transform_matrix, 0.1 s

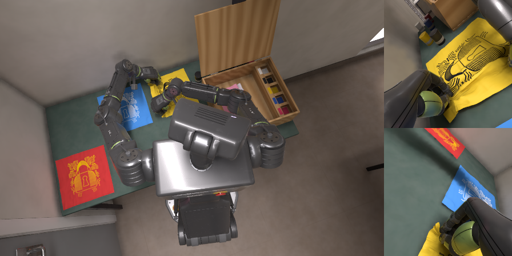R 396 160 13, 3 0 -100, -22 98 -1, 0, tips 16 34 123, 21 45 124, 5 42 123, -13 47 121, -28 49 110. L 572 190 14, 0 -1 -100, -19 98 -1, 0, tips 15 -61 117, 21 -65 124, 4 -56 123, -12 -61 122, -28 -62 109. Base. Camera -116 24 1194, 32 -1 -95, -12 -99 -3
right matrix: -0.975 -0.219 0.025 0.396 -0.219 0.976 0.000 0.160 -0.025 -0.005 -1.000 0.013; gripper: 0.000; thumb: 0.016 0.034 0.123; index: 0.021 0.045 0.124; middle: 0.005 0.042 0.123; ring: -0.013 0.047 0.121; little: -0.028 0.049 0.110
left matrix: -0.982 -0.187 0.002 0.572 -0.187 0.982 -0.006 0.190 -0.001 -0.006 -1.000 0.014; gripper: 0.000; thumb: 0.015 -0.061 0.117; index: 0.021 -0.065 0.124; middle: 0.004 -0.056 0.123; ring: -0.012 -0.061 0.122; little: -0.028 -0.062 0.109
base: 0.000 0.000 0.000

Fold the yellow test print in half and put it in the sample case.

right matrix: -0.975 -0.220 0.023 0.395 -0.220 0.975 0.001 0.161 -0.023 -0.004 -1.000 0.010; thumb: 0.019 0.064 0.109; index: 0.018 0.028 0.115; middle: 0.005 0.037 0.120; ring: -0.013 0.047 0.122; little: -0.028 0.049 0.109
left matrix: -0.982 -0.187 -0.002 0.571 -0.187 0.982 0.002 0.191 0.002 0.002 -1.000 0.009; thumb: 0.019 -0.075 0.108; index: 0.020 -0.050 0.119; middle: 0.005 -0.054 0.121
